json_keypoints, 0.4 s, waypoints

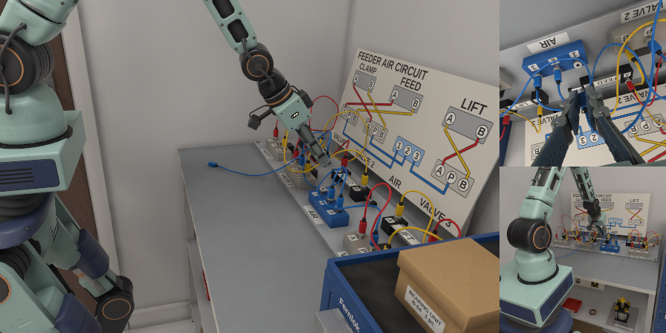R 648 -34 144, 59 -1 -81, 3 100 1, 12. Base. Camera 272 -794 504, 23 87 -43, 97 -25 2
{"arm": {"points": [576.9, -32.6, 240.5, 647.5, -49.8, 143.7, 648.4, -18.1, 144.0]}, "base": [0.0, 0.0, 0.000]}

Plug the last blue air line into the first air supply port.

{"arm": {"points": [575.1, -26.3, 221.1, 648.4, -42.1, 126.9, 649.9, -22.2, 126.8]}, "base": [-0.1, -0.2, 0.000]}
